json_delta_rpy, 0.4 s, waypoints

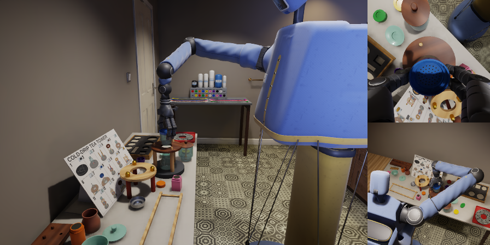R 654 -210 236, 0 0 -100, -58 82 0, 68, tips 0 -47 177, 15 45 178, -15 44 178. Base. Camera 517 1047 661, 2 -96 -27, -100 -2 -1

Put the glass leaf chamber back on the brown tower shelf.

{"arm": {"position": {"x": 0.0, "y": -0.3, "z": -7.6}, "grip": 0.35, "thumb": {"thumb_x": 0.0, "thumb_y": 18.7, "thumb_z": -2.9}, "index": {"index_x": 0.0, "index_y": -15.5, "index_z": -2.1}, "middle": {"middle_x": 0.0, "middle_y": -14.4, "middle_z": -2.0}}, "base": {"forward": -0.1, "left": 0.7, "turn_left": 0.0}}
